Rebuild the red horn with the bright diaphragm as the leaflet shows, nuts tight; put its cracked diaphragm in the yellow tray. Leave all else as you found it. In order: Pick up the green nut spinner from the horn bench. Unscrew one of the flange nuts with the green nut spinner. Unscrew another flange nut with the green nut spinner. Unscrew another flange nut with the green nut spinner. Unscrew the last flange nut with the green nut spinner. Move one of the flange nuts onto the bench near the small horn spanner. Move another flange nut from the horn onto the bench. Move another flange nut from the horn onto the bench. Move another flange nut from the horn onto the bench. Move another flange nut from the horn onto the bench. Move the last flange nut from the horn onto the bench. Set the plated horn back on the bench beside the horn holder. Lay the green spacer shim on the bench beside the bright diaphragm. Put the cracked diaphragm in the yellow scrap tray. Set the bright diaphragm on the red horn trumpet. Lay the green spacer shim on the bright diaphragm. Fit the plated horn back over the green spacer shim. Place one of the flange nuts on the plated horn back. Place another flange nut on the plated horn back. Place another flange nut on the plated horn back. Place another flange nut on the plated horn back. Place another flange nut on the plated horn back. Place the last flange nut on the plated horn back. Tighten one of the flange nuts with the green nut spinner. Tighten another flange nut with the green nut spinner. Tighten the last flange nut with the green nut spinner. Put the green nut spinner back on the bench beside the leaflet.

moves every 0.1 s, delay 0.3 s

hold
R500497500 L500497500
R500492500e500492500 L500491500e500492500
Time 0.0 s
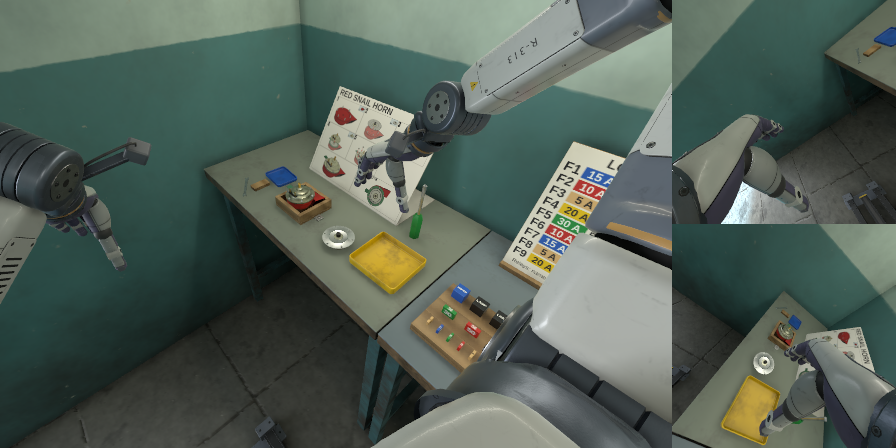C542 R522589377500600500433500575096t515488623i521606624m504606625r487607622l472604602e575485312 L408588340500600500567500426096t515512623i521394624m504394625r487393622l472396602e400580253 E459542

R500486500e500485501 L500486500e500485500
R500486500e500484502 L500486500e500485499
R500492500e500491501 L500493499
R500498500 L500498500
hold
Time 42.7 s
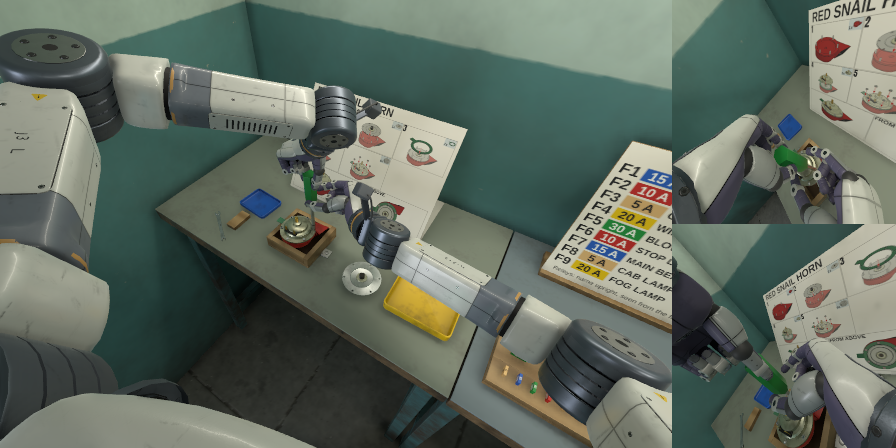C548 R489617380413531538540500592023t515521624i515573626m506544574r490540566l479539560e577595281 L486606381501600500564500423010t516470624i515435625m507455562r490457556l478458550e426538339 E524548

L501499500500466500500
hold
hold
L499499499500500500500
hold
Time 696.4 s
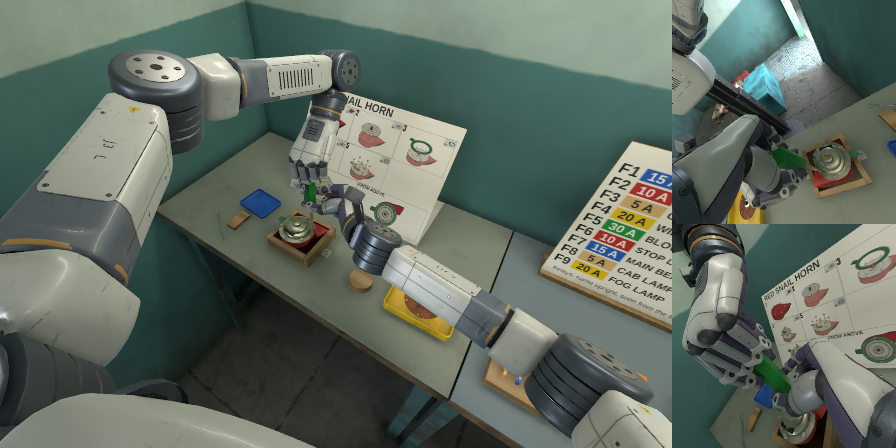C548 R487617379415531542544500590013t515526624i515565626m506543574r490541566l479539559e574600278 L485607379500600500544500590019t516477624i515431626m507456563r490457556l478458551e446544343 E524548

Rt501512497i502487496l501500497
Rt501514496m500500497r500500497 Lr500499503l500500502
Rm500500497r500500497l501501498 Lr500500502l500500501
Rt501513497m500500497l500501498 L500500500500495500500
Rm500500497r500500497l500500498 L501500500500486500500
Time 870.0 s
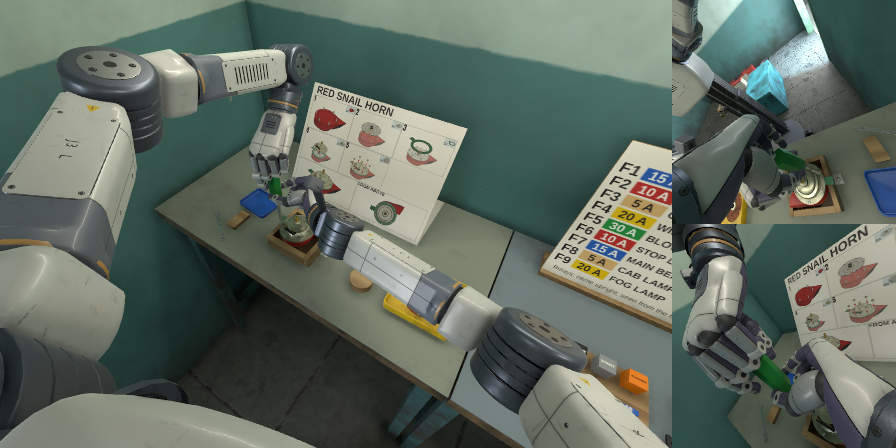C548 R467617383411531534535500593010t515528624i515564625m507544568r490540561l479540555e557595285 L465606384500600500534500594025t515481624i515426625m506456574r490461565l478460559e434543342 E524548

Rm500500497r500501498l500501498 L500500500500446500500
R499500500 L500500500500445500500e460501487
Rm500501498r500501499 L501500500500445500500
L501499500501445499500e450496477
Rm500501499r499501499l500501499 L501500499501445499500
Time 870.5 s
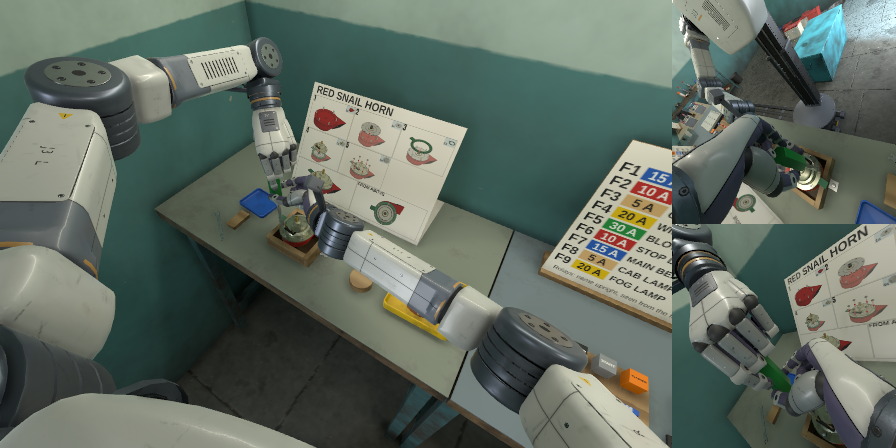C548 R467616383411531534535500593010t515528624i515564625m507544564r490541558l478541552e557595285 L466606384500600500463500593024t515481624i515426625m506457574r490460566l478460559e426545340 E524548

L501499499501445499500
L501500500500445499500e458496470
Rr500501499 L500500500501445499500
L501500500501451499500
L501499499501457499500
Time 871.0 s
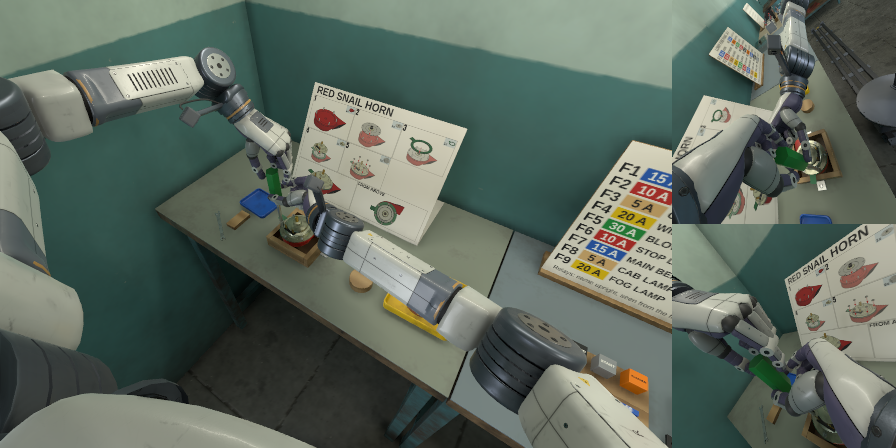C548 R467617383411531534535500594011t515528624i515564625m507545563r490542556l478542551e557595285 L466606384499600500405499531024t515481624i515426625m506457574r490460566l478460559e402544328 E524548

L501500500501461500500e487493486
L500500500500463500500
L501500500500464499500e494501494
L500500500500464500500e496509497
L500500500500461500500
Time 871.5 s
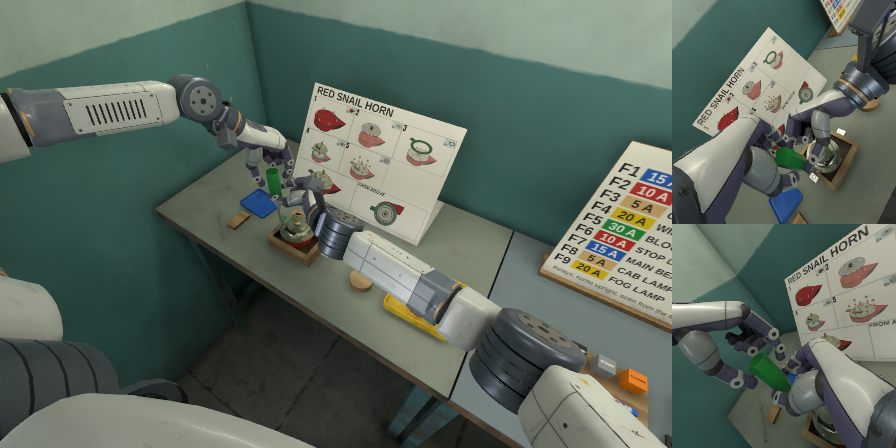C547 R467617383411531534535500594011t515528624i515564625m507545563r490543556l478542551e557595285 L466607384499600500413499450024t515481624i515426625m506457574r490460566l478460559e389542316 E524548

L499500501501458500500
L500499502501454500500
L500499502500449500500
L500500501500446500500
L500501500500445501500e540491531
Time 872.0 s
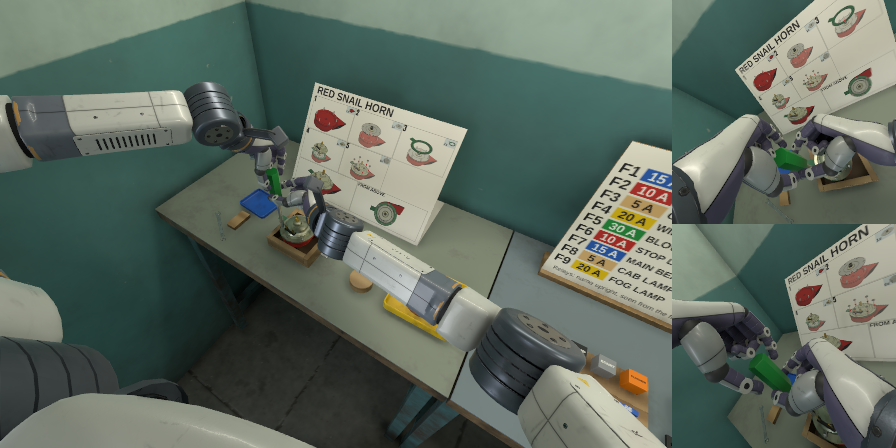C548 R467617383411531534535500593011t515528624i515564625m507545563r490543556l478542551e557595285 L466607384500600500471500404024t515481624i515426625m506457574r490460566l478460559e389543316 E524548

L500500500500445501500
L500499501500444501500
L500500500499444501500e546498525
L500501499499445500500
L500501499499445500500e539498516
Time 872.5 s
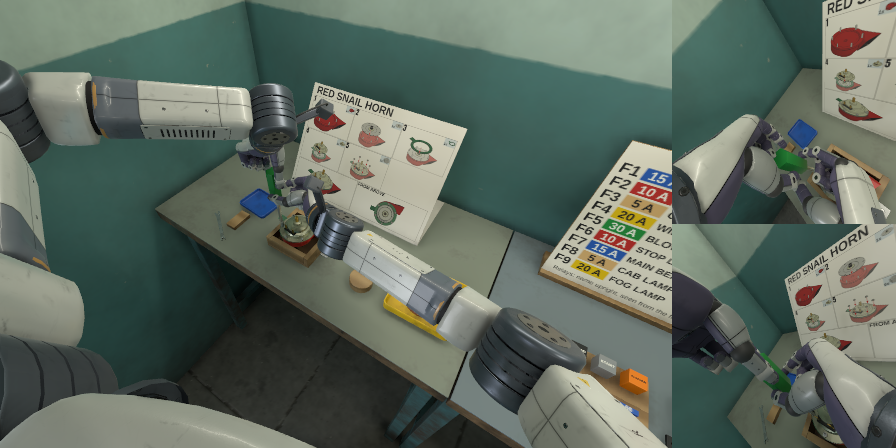C548 R467617383411531534536500593011t515528624i515564625m507545563r490543556l478542551e557595285 L466606384501600501561500421024t515481624i515426625m506457574r490460566l478460559e404540329 E524548

L500501499499445501500e540491513
L500499500499454501500e534487509
L501499500500475500500
R500500500
hold
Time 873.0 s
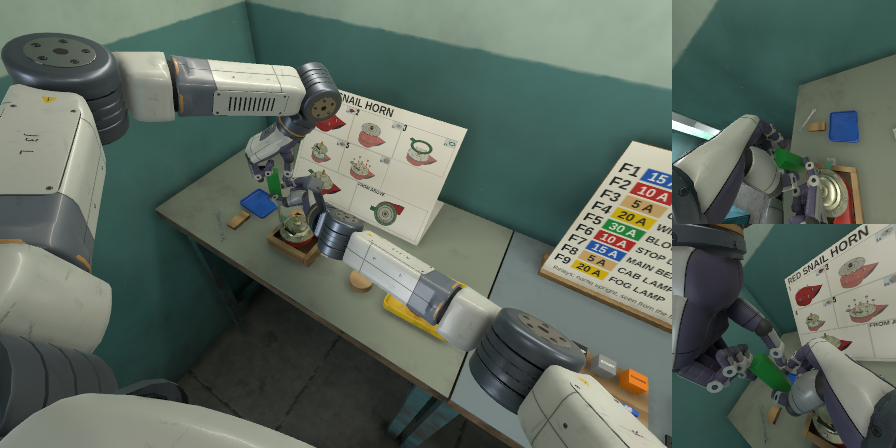C548 R467617383411531534535500593011t515528624i515564625m507545563r490543556l478542551e557595284 L466607384500600500600500506024t515481624i515426625m506457574r490460566l478460559e425538339 E524548

hold
Rt501511497i502490497 Lt500496500i500505500
Rt500504499i501496499 Lt500495500
Rt500499500i500501500 Li500505500
Rt500497500i500503500 Lt500496500i500505500
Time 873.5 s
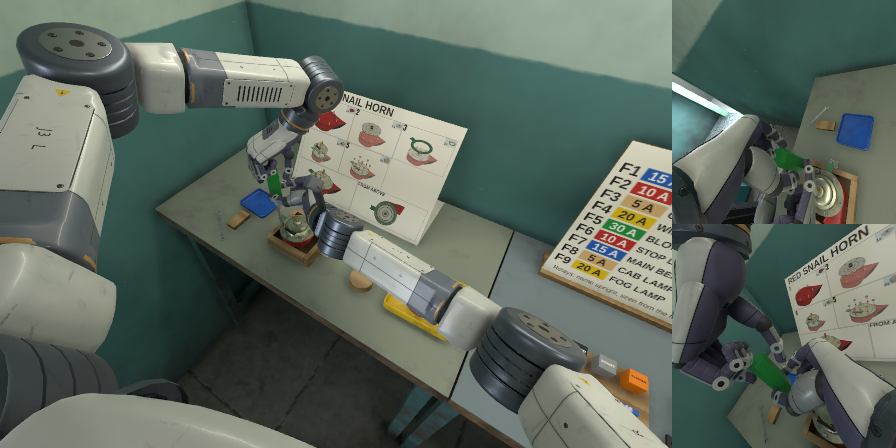C547 R467617383411531534535500593011t515528624i515564625m507545563r490543556l478542551e557595285 L466606384500600500598500520024t515481624i515426625m506457574r490460566l478460559e429537340 E524548

Rt500495500i500504500 Lt500497500i500505500
Rt500493500i500507500m500499505r500498503l500500502 Lt500496500i500505500
Rt500495500m500498507r500498506l501498505 L500500500t499496500i500506500
Rt500498500i500503500m500499508r500499505l500499503 Lt499500500i500501500
Rm499500506r500500503l501498505 Lt500496499i500506498m500500499r500500499
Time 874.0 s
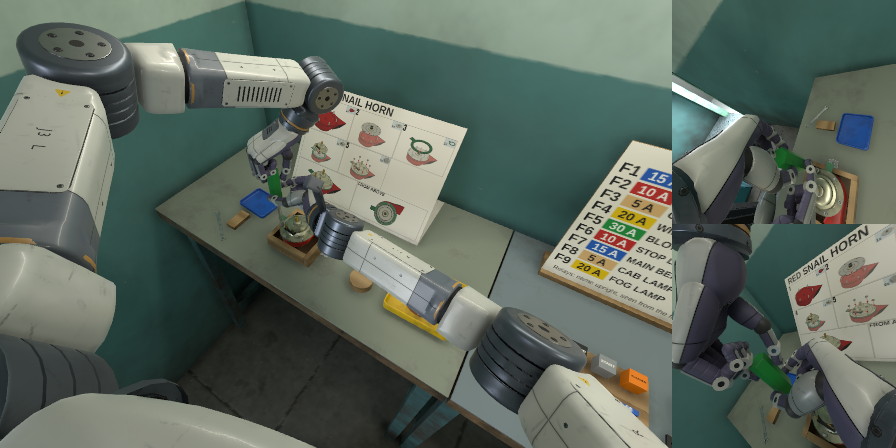C548 R467617383411531534535500593017t515524624i515568625m507545563r490542556l478542551e557595285 L466606384500600500598500520014t516474624i515434626m506457574r490460566l478460559e429537340 E524548

Rm499501504r500500502 Lt501491498i501510497m500500497r500500497l501500498
Rm500500503r500500502l501499504 Lt502487496i502513496
Rr500500502l500500502 Lm500500497r500500497l501500497
Rm500500501r500500502 Lt501486496i502512496m500500497r500500497
Rr500500502l500500501 Lm500500497r500500497l500500498
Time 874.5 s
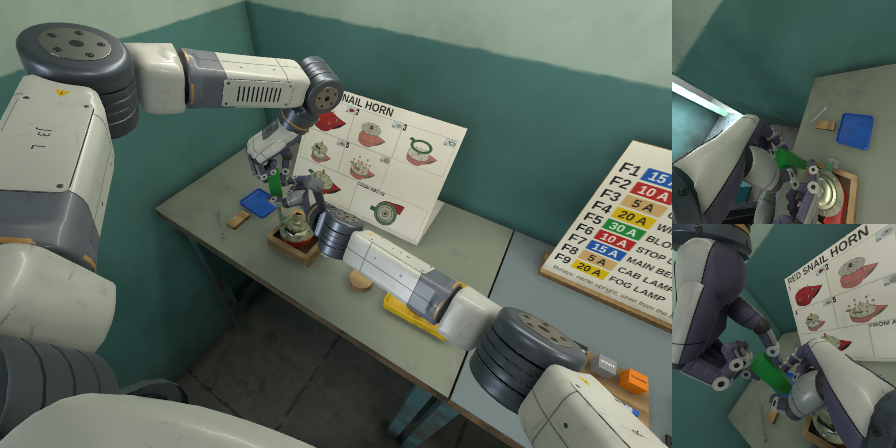C548 R467617383411531534535500593022t515521624i515573625m506544573r490541562l479539558e557595285 L466606384500600500598500520012t515473624i515437625m506456572r490460564l479460558e429537340 E524548

Rr500500502 L500499500500501500500m500500497r500500497l500500498
L500499500500509500500
L500500500500519500500t501487497m500500497r500499497l500499498
L500500500500534500500e484491494
L500500501500546500500m500500497r500499498l500499498
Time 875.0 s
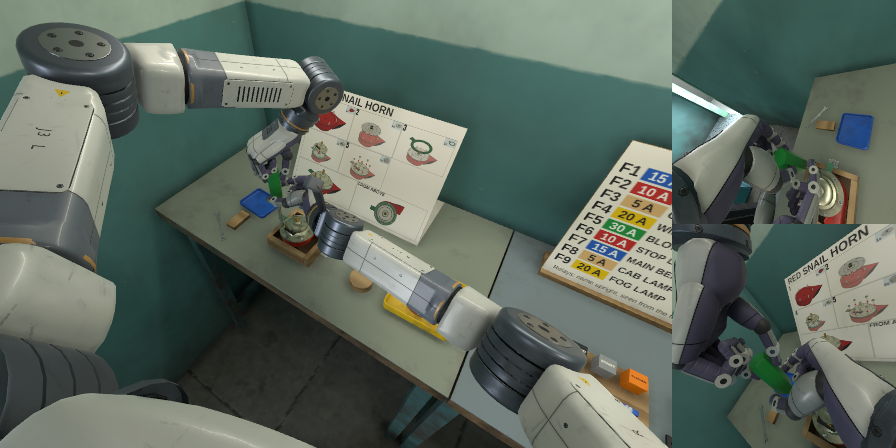C548 R467617383411531534535500593022t515521624i515573625m506543574r490541565l478539560e557595285 L466606384500600500598500518011t515473624i515437625m506456568r490460560l479460555e429537340 E524548

L500500501500553500500
L500500500500555500500m500499498r499499499l500499498e462496483
L500500500500555500500
L501500500500555500500
L501500499500555500500m500499499r500499499
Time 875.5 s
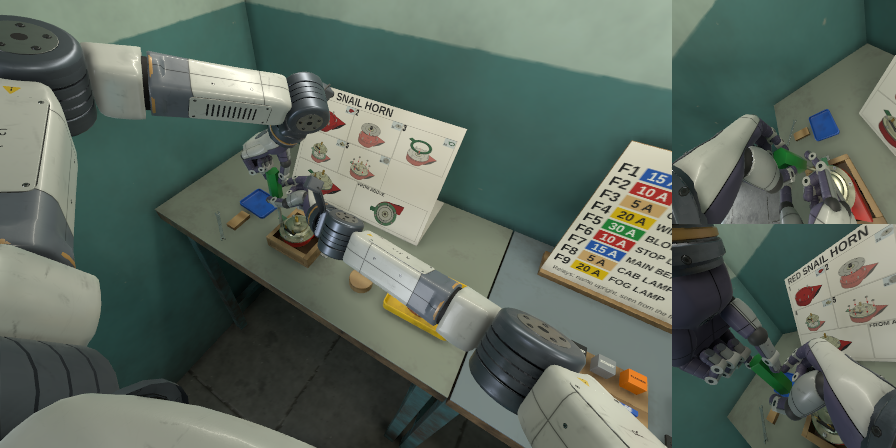C547 R467617383411531534535500594022t515521624i515573625m506543574r490541566l478539560e557595285 L466607385500600500586500449011t515473624i515437625m507456564r490459557l478459552e419534336 E524548

L500500499500554499500
L500500500500553499500
L500500500500551499500
L500500500500546499500
L499500501500541499500
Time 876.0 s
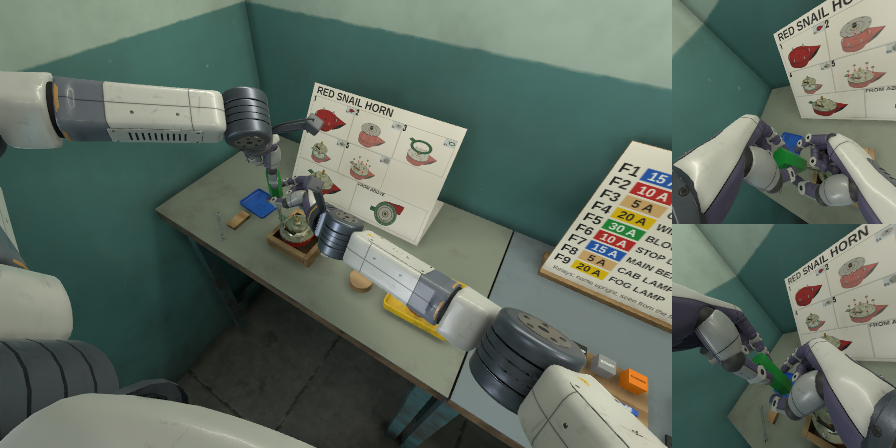C547 R467617383411531534535500594022t515521624i515573625m506543574r490541566l478539560e557595285 L466607384500600499505500400012t516473624i515437625m507455563r490457556l478458551e397537323 E524548

L500500500500537499500
L500500500500536500500
L499500500500537500500
L499500501500537500500
L500500500500539499500
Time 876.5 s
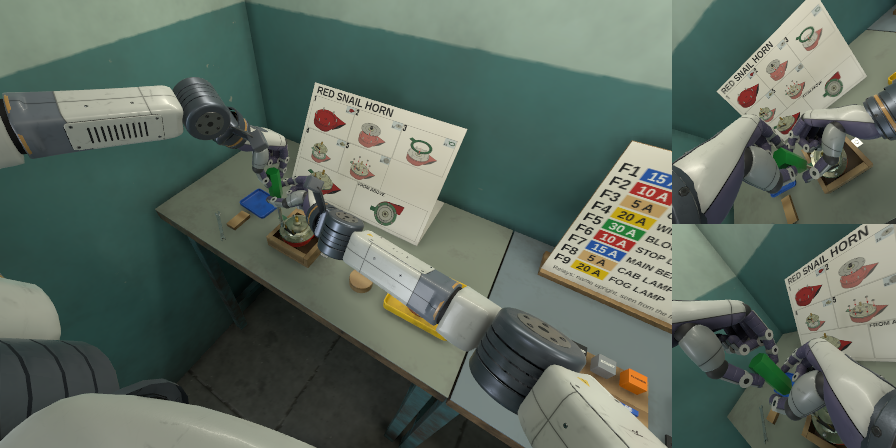C548 R467617383411531534535500593022t515521624i515573625m506543574r490541566l478539560e557595285 L466606384500600500434500425012t516473624i515437625m507454563r490457556l478458551e388542315 E524548

L501500499500542499500
L500500499500546500500
L500500500500550500500e531502527
L500500500500553500500
L500500500500555500500
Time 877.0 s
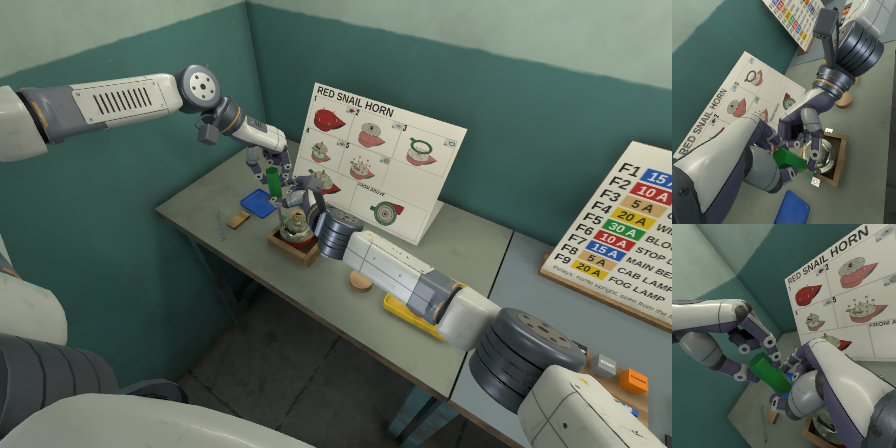C547 R467617383411531534536500593022t515521624i515573625m506543574r490541566l478539560e557595285 L466606384500600500401500484012t516473624i515437625m507454563r490457556l478458551e391544319 E524548

L500500500500556500500e548501528
L499500500500555501500
L499500500500555501500
L499500500500555501500e546498517
L499500501500556501500
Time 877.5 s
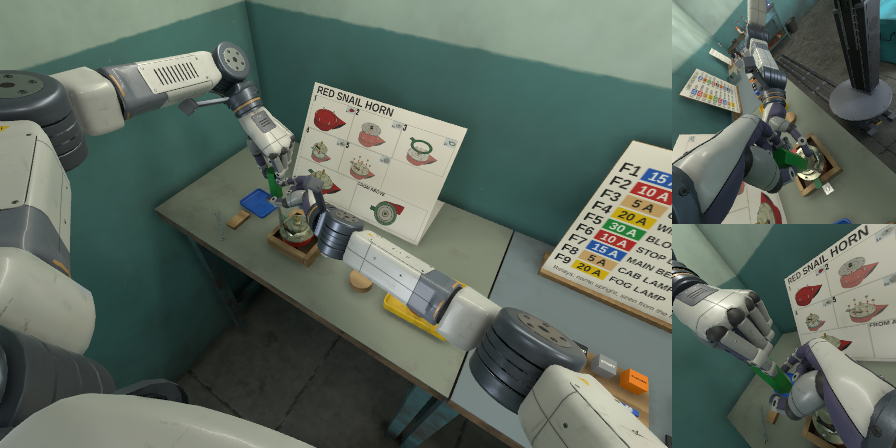C548 R467617383411531534536500593022t515521624i515573625m506543574r490541566l478539560e557595285 L466606384501600500430501571012t516473624i515437625m507454563r490457556l478458551e410545333 E524548

L499499501501556502500
L499499501501549502500e521494505
L498499501500529502500
L499500500500511501500
L499500500
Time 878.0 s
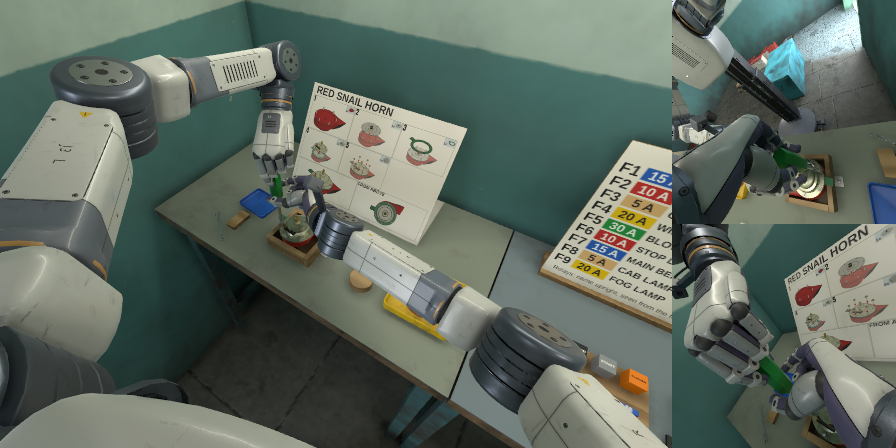C548 R467617383411531534536500593022t515521624i515573625m506543574r490541566l478539560e557595285 L466606384501600500519500598012t516473624i515437625m507454563r490457556l478458551e431545341 E524548

hold
Rt500502500i499498500 Lt500488497i502511497
Rt500505500i499495500 Lt500495499i501505499
Ri500495500 Lt500501500i500499500
Rt500504500i500494500 Lt500503500i500498500
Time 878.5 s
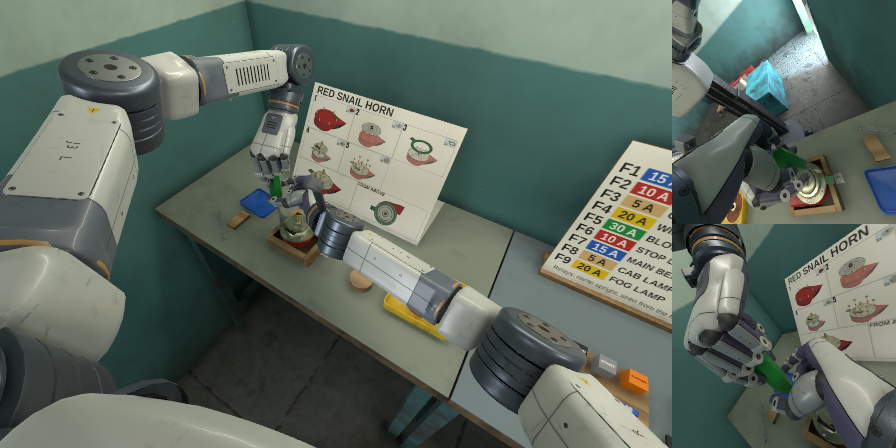C548 R467617383411531534535500594022t515521624i515573625m506543574r490541566l478539560e557595285 L466606384500600500536500593012t516473624i515437625m507454563r490457556l478458551e434544342 E524548

Rt500504500i500494500 Lt500504500i500496500
Rt500504500i500494500 Lt500508500i500491500m500501504r500502502l500501501
Rt500504500i500498500 Lt500505500m500501506r500502506l500501503
Rt500503499i501495498 Lm500500506r500500505l500501503
Rt501508498i502490497m500500497r500500498l501500498 Lm500500506r500500503l501502506
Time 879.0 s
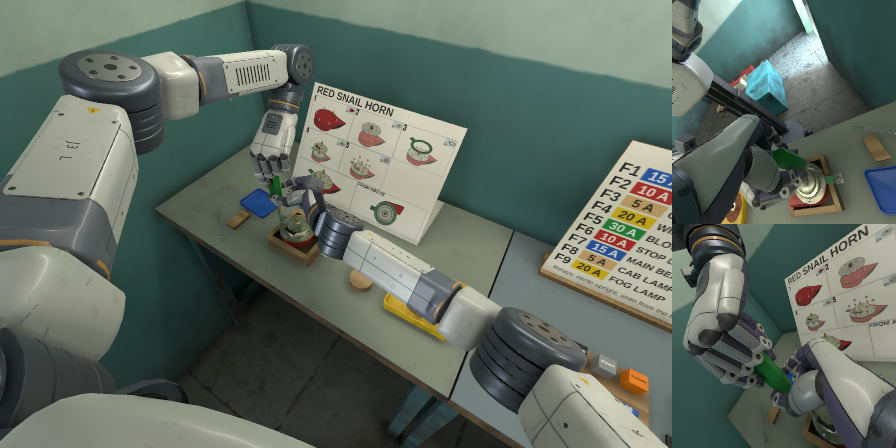C548 R467617383411531534535500593013t515527624i515566626m506543574r490541566l478539560e557595285 L465606384500600500536500593018t515476624i515433625m507455563r490458556l478458551e434544342 E524548

Rt501512497i502486496r500500497 Lm500501505r500500502l501501503
Rt501513497m500500497l501500497 Lm500501504r500500502l500500503
Rt501514496m500500497r500500497 Lr500500502l500500502
Rm500500497r500500497l501500497 Lr500500502
Rm500500497 L500500500500493500500m500500501r500500502
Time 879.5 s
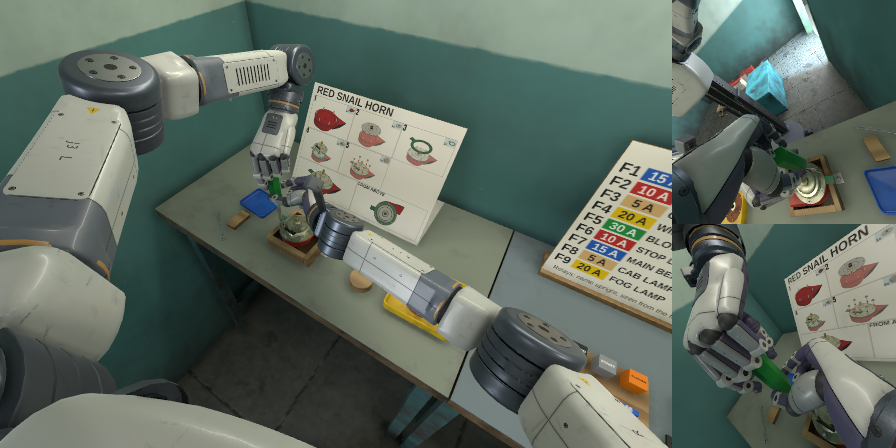C548 R467617383411531534535500593011t515527624i515563625m506543572r490541564l479539558e557595285 L465606384500600500536500593025t515481624i515426625m507456572r490459562l478461557e434544342 E524548

Rt501513497i502487496m500500497r500500497l500500498 L500500500500483500500l501500501
R500500500m500500497l500500498 L500500500500469500500r500501501e491501498
L500500500500456500500r500501501
R500500500m500500497r500501498l500501498 L501500500501447500500
L500501500500445500500e461504488
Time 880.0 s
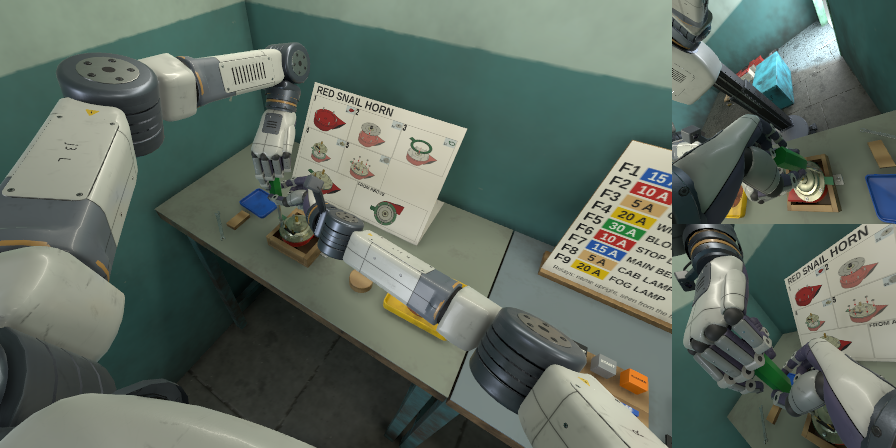C548 R467617383411531534535500593011t515528624i515564625m506544567r490540560l479539554e557595285 L466606384500600500520500598024t515481624i515426625m507456574r490459565l479461559e433544342 E524548

R500500500 L500500500500445499500
Rm500501499r499501499l500501499 L500499500500445499500e451497478
L501500500501445499500
L501500500501444499500
Rt502513496r500501499l500501499 L501499500501445499500e455495468
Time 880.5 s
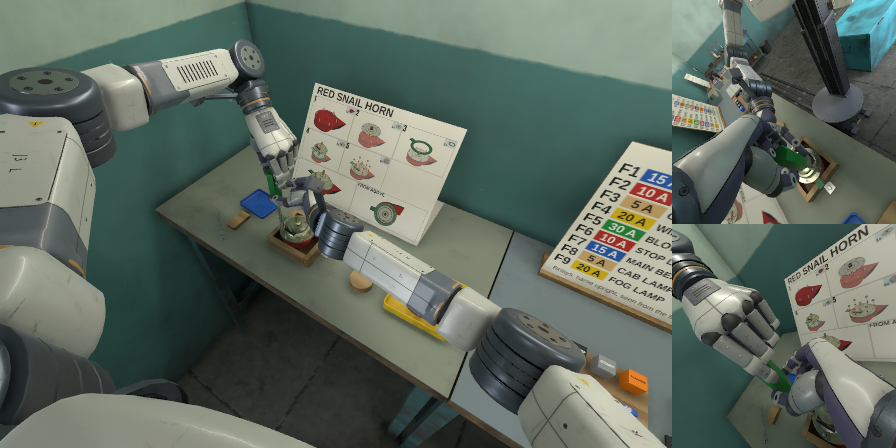C548 R467617383411531534535500594011t515528624i515564625m506544564r490541557l479540552e557595284 L466607384499600500434500575025t515481624i515426625m507456574r490460566l479461559e418546337 E524548

L500499500501445499500
L501500499501450499500
L501500499501457499500
L501499500500461500500
L500500500500462500500
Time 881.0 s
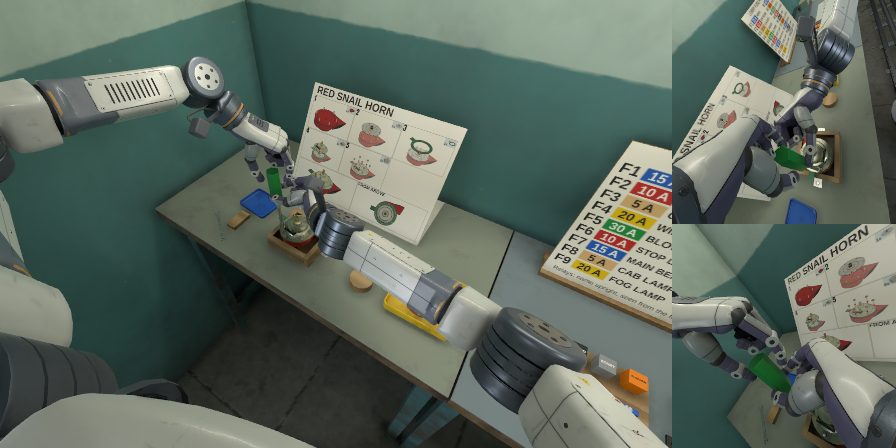C548 R467617384411531534535500594011t515528624i515564625m506545563r490542556l478542551e557595285 L466606384500600500401499487025t515481624i515426625m507456574r490460566l479461559e395544322 E524548

L500500500500463500500
L501500500500462500500
L500499501500461500500
L500499501501459500500
L500500501501456500500
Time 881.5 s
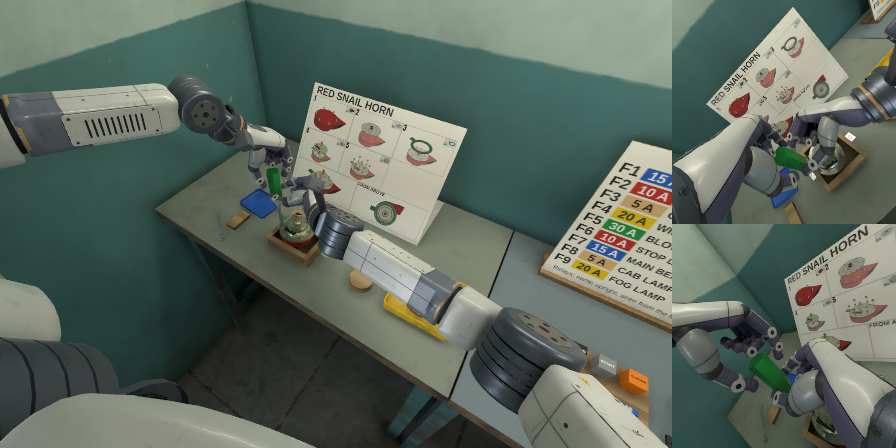C548 R467617384411531534535500594011t515528624i515564625m506545563r490542556l478542551e557595285 L466606384500600499432499427025t515481624i515426625m507456574r490460566l479461559e387543315 E524548

L500500501501451500500
L500500501500446500500
L500500501500445500500
L500500500500444501500
L500500500499444501500e546495529
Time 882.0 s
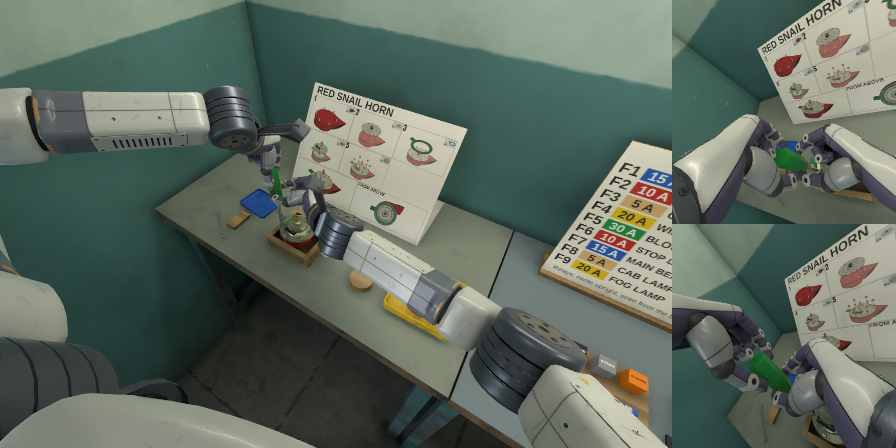C547 R467617384411531534535500593011t515528624i515564625m506545563r490542556l478542551e557595285 L466606384500600500503500400025t515481624i515426625m507456574r490460566l479461559e392541320 E524548

L500500500499444501500
L500500499499444501500e542502521
L500501498499444500500e542500518
L500501499499444500500e540493514
L500500500500452500500e535487510
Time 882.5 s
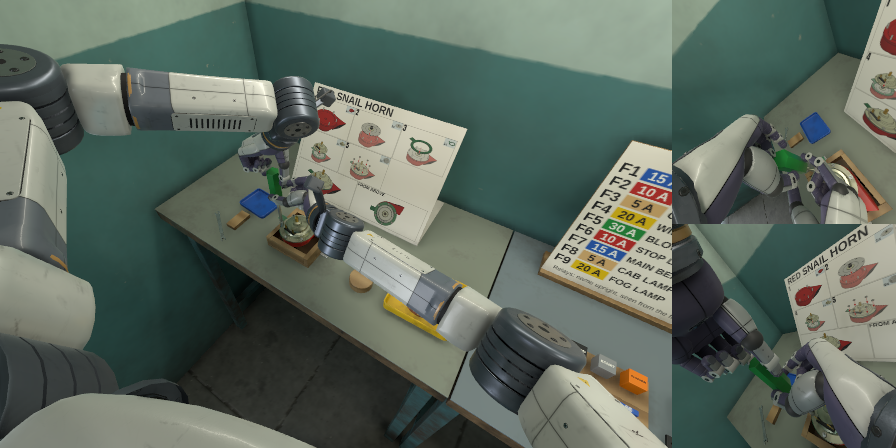C548 R467617384411531534536500593011t515528624i515564625m506545563r490542556l478542551e557595285 L466606385500600501579500439025t515481624i515426625m507456574r490460566l479461559e412539334 E524548

L501499500500472501500
L500499500500490500500
hold
hold
L500500500500500500500
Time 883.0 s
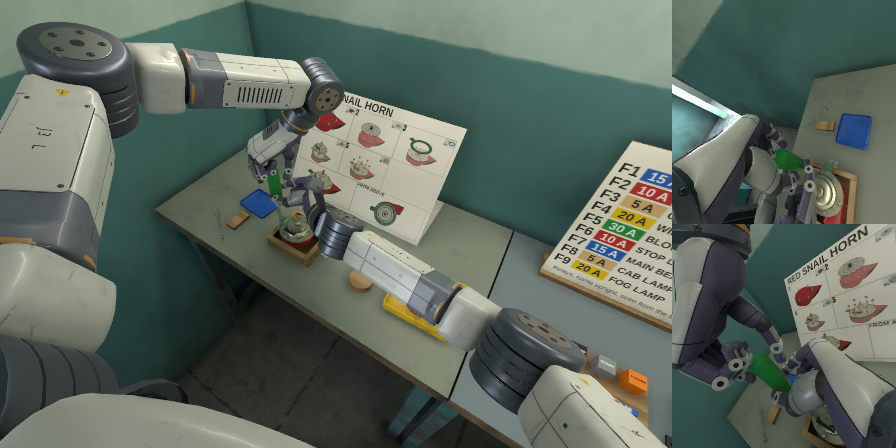C548 R467617383411531534535500593011t515528624i515564625m506545563r490542556l478542551e556595284 L466606384500600500598500519025t515481624i515426625m507456574r490460566l479461559e429536340 E524548

Ri502488497r500501500 Lt500499500i500501500
Rt501506499i501494499 Lt500495500i500505500
Rt500499500i500501500r500499500
Rt500497500i500502500r500499500 Li500505500
Rt500496500i500504500 Lt500497500i500505500
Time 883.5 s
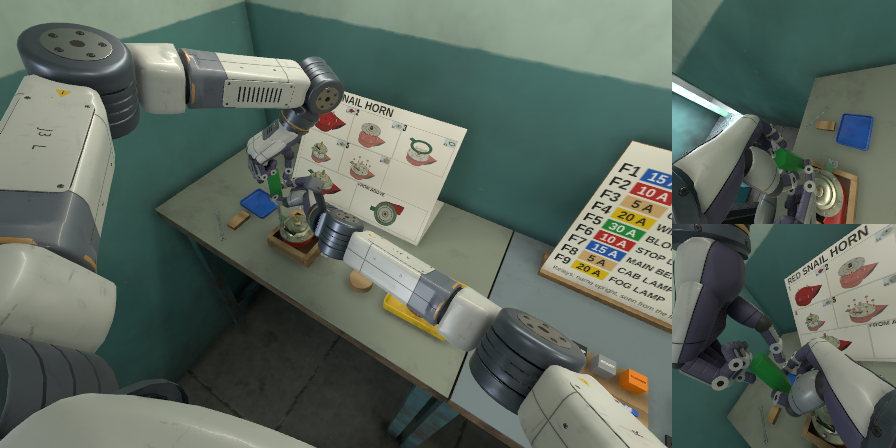C548 R467617383411531534535500593011t515528624i515564626m506545563r490543556l478542551e557595284 L466606384500600500598500519024t515480624i515426625m507456574r490460566l479461559e429537340 E524548

Rt500493500i500508500m500500502r500499502l500499502 Lt499497500i499505500
Rt500495500m500499507r500499504l500499503 Lt500497500i500505500
Rt500497500i500504499m500498508l501498506 Lt499496500i500506500
Rm500499507r500499506l500499504 Lt500499500i500502499
Rm500500504l500500503 Lt501495499i501506498m500500499r500500499l500500499
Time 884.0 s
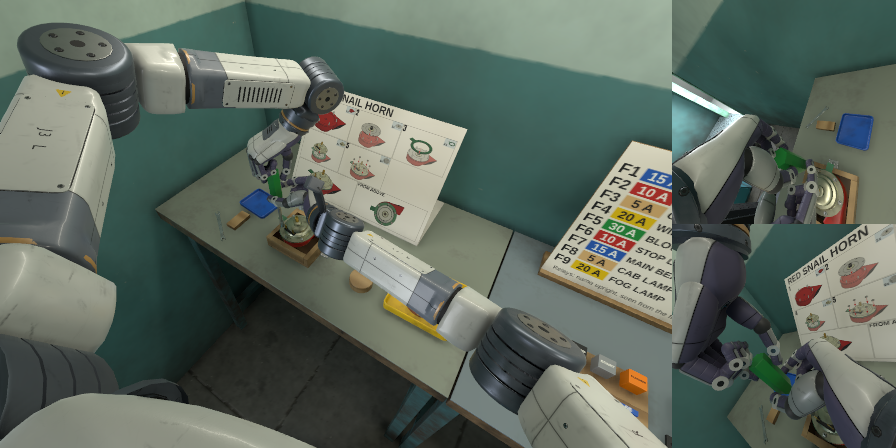C548 R467617383411531534535500593021t515522624i515571626m506545564r490541557l478541552e557595285 L466606384500600500598500519014t515474624i515434626m507456574r490460566l479461559e429537340 E524548

Rm500501503r500500504l500500502 Lt501489497i502510496m500500497r500500497l500500497
Rr500500502 Lt501487496i502512496
Rr500500502l501500501 Lt501488497m500500497r500500497l501500497
Rl501500501 Lt501488497i502512497m500500497r500500497l501499498
Lm500500497l501499498
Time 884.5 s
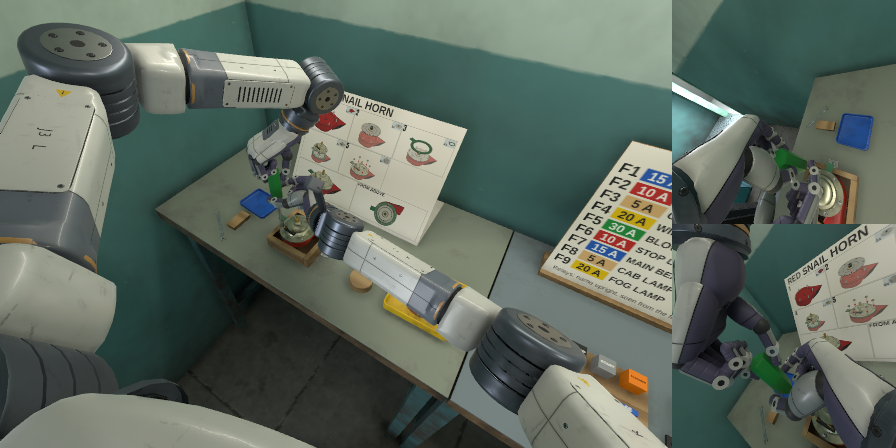C548 R467617384411531534535500593023t515520624i515573625m506543574r490540564l478540557e557595285 L466606384500600500598500519012t515473624i516437625m507456572r490460564l479461557e429537340 E524548

Lm500500497r500500497l500500498
Rl500499501
R503500499 L500500500500506500500m500500497r500499497l500500498
R507500497 L500500500500515500500
R513500495 L500500500500529500500m500500497l500499498e487492495
R519500492 L501500501500542500500
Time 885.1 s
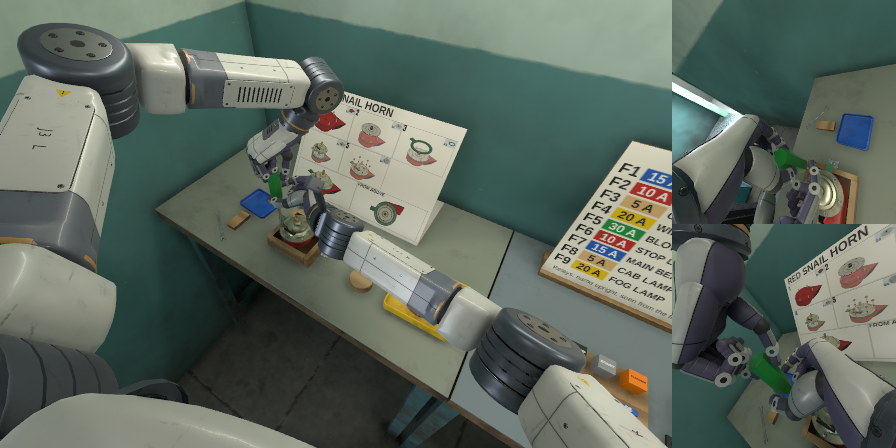C548 R467617384411531534535500593023t515520624i515573625m506544574r490540566l479540559e557595285 L466606384500600500598500519011t515473624i516437625m507456568r490460559l479460554e429537340 E524548

R522500491 L501500501500548500500m500499498r500499499l500499499
R523500491e527500495 L501500501500550500500e467494486
R520500493 L500500500500551500500
R515500495 L500500500500552500500m500500499r499499499
R508500497 L501501500500552500500
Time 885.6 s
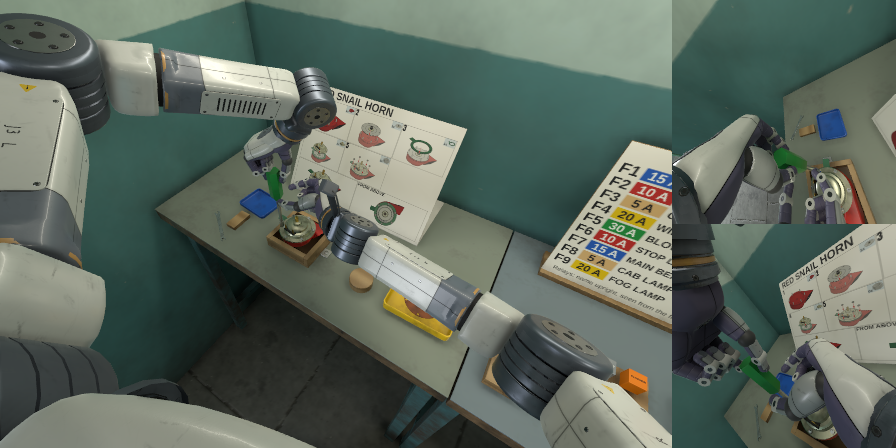C547 R474617381411531534536500593023t515520624i515573625m506544574r490540566l479539559e565597283 L466606385500600500593500464011t515473624i516437625m507456564r490459557l478459551e421534337 E524548

R503500498 L501500500500551500500
L500500500500551499500
L500500500500550499500
R500500501 L500500500500538499500
L500500500500519499500
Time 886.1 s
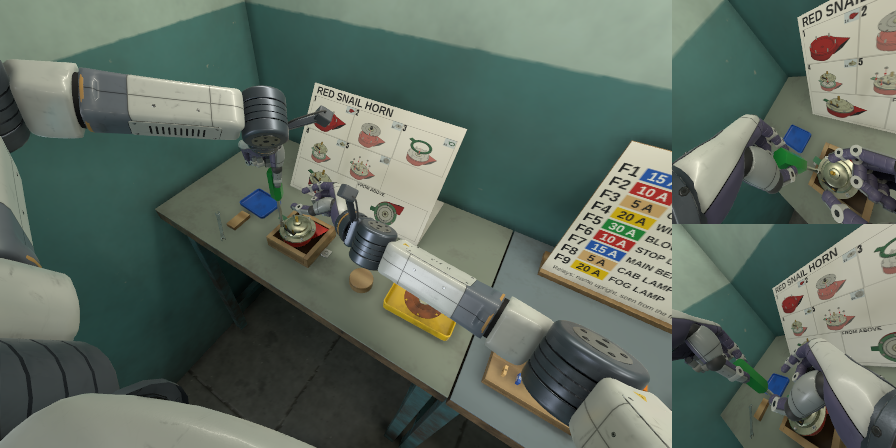C547 R481617378411531534536500593023t515520624i515573625m506544574r490540566l479539559e573597281 L467606385499600500528500404012t516473624i516437625m507455563r490458556l478459551e401536326 E524548

hold
L500500501500500500500
hold
L499500500500502500500t500485496i502515495r500499500
L500500500500511500500t500483495i502517494
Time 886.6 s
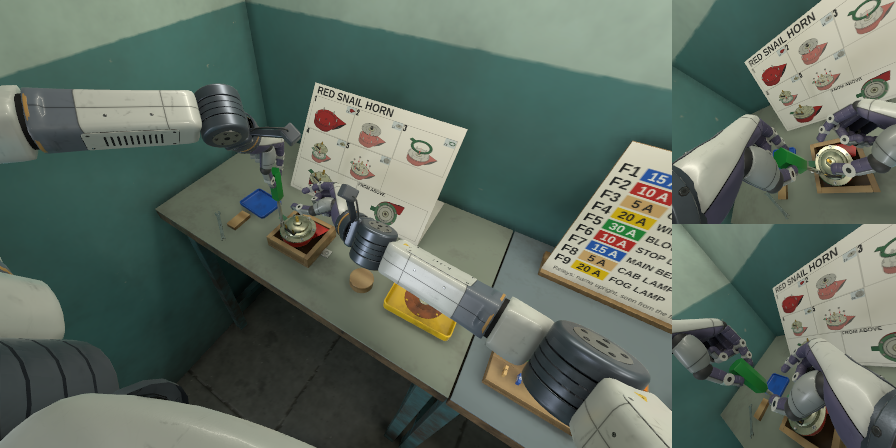C548 R481617378411531534535500593023t515520624i515573625m506544574r490540566l479539559e573597281 L467606384500600500476500403012t517473624i516437625m507455563r490458556l478459551e391540318 E524548

R499500500 L500500500500520500500t500482495
L500500500500526500500i503518494
R499500499 L500500499500529500500t498482495
L500500499500531500500
L500500500500529500500
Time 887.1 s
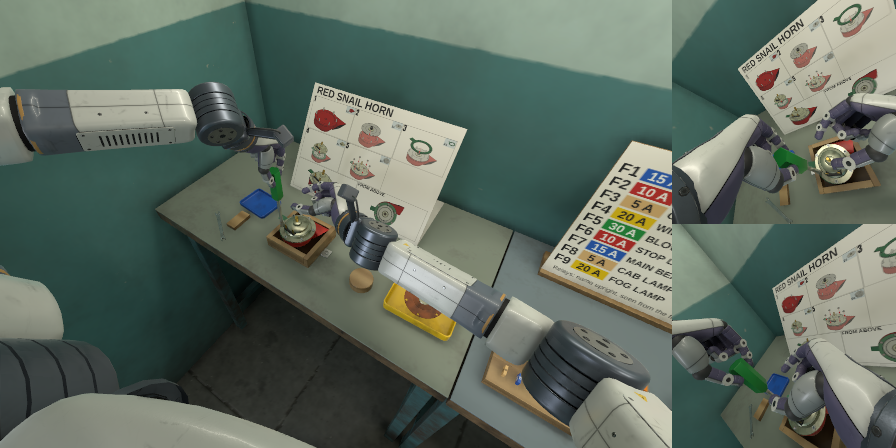C548 R481617378411531534535500594023t515520624i515573625m506544574r490540566l479539559e573597281 L467606385500600500463500407011t518472624i515437625m507455562r490457556l478459551e389541317 E524548

L500500501500518499500
hold
Lt497483495
hold
hold
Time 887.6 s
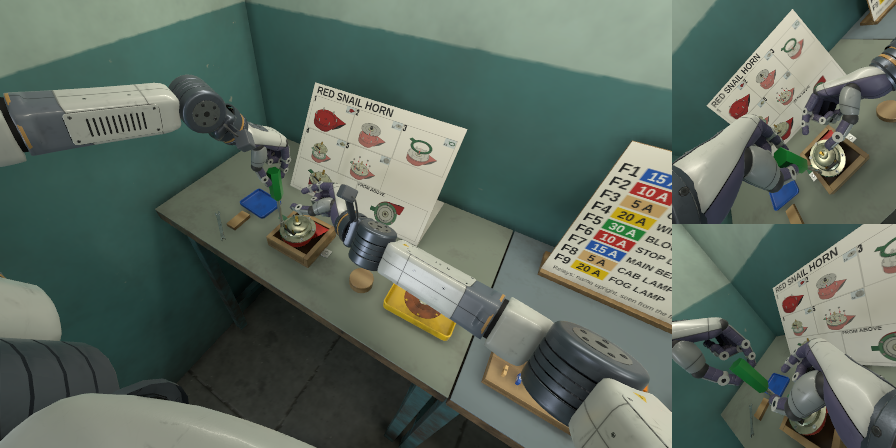C548 R481617378411531534535500593023t515520624i515573625m506544574r490540566l479539559e573597281 L467606384500600500426500433011t518472624i515437625m507455562r490457556l478459551e388542315 E524548

L500500500500499500500
L500500500500493500500
L500500499500487501500e501494500
L500500499500487501500
L501499500500490500500
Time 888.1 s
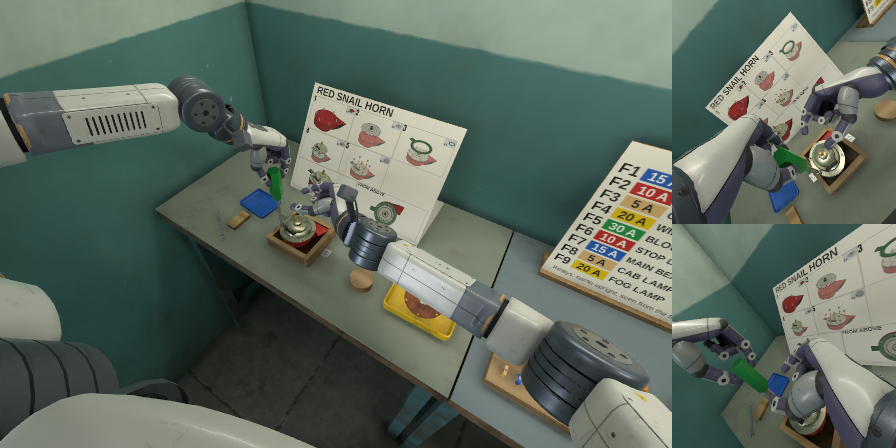C548 R481617378411531534535500593023t515520624i515573625m506544574r490540566l479539559e573597281 L467606384501600500425500433011t517472624i515437625m507455562r490457556l478459551e388542315 E524548

L500497500500494500500
L500494500
L500491500
L500490500
L500493500
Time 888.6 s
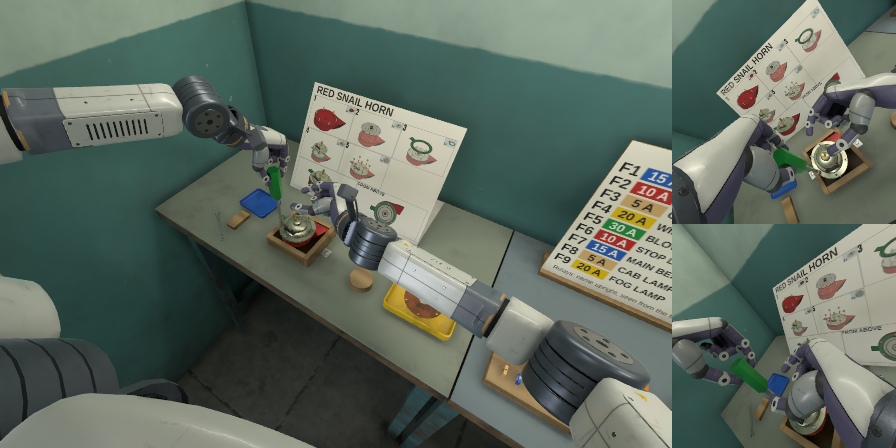C548 R481617378411531534535500593023t515520624i515573625m506544574r490540566l479539559e573597281 L467606384500600500439500421011t515472624i515437625m507455562r490457556l478459551e388540315 E524548

hold
hold
L497497504500488499500
L495495508501474498500
L498495511501462499500
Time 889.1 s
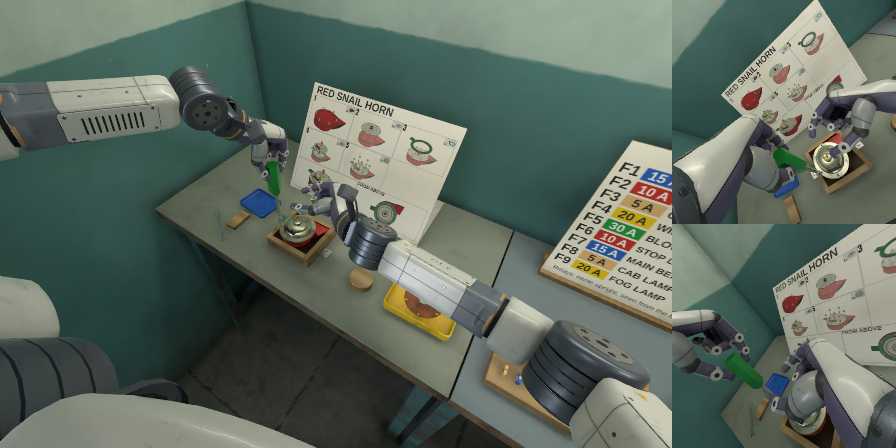C548 R481617378411531534535500593023t515520624i515573625m506544574r490540566l479539559e573597281 L466602384500600500439500421011t514472624i515437625m507455562r490457556l478459551e388540315 E524548

L502498512500456500500
R506500506 L507499513500451500500
R512500514 L509500512501448500500
R516500518500501500500 L510501510500447501500t503483495
R515500518 L511503507500447501500
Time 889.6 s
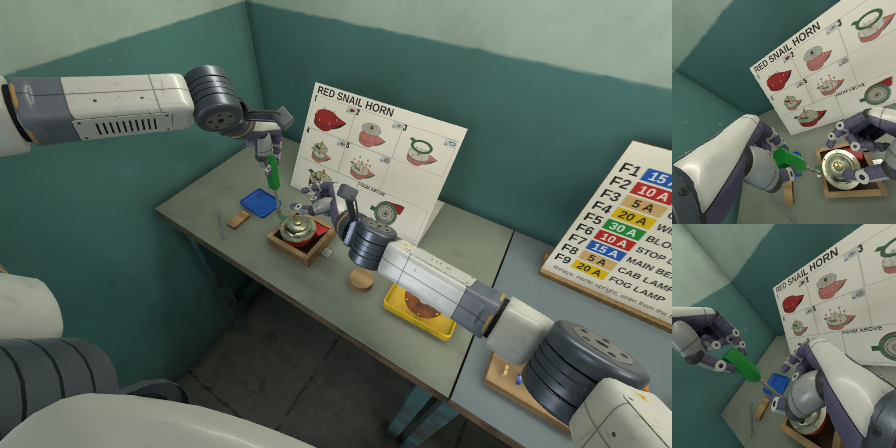C547 R481617378411531534535500593023t515520624i515573625m506544574r490540566l479539559e573597281 L466601388501600501474501404011t514472624i515437625m507455562r490457556l478459551e392538319 E524548

R510500512 L511504503500457501500
L509504500500469501500
R500500500 L504502499500483500500
hold
hold
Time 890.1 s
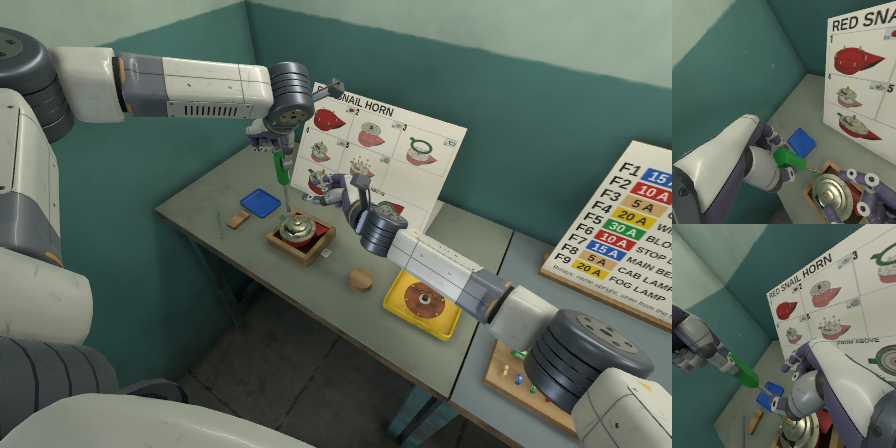C548 R487617385411531534536500593023t515520624i515573625m506544574r490540566l479539559e573593283 L470602393500600502564501423011t515472624i516437625m507455562r490457556l478459551e414535334 E524548

hold
hold
L503502499499498500500
L504503498499496500500
hold
